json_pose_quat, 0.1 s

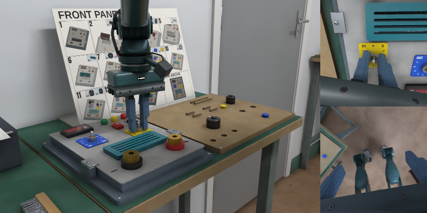R 412 -63 270, 0 0 -100, 0 -100 0, 110. L 279 540 35, 0 0 -100, -35 94 0, 17. Base. Camera -338 581 269, 94 -14 -30, -15 -99 -1
{"right": {"position": [0.412, -0.063, 0.270], "rotation": [0.000, -1.000, 0.000, 0.000], "gripper": 0.110}, "left": {"position": [0.279, 0.540, 0.035], "rotation": [0.001, 0.178, -0.984, 0.001], "gripper": 0.017}, "base": [0.000, 0.000, 0.000]}

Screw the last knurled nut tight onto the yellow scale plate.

{"left": {"position": [0.279, 0.541, 0.035], "rotation": [0.002, -0.061, -0.998, 0.001], "gripper": 0.000}}
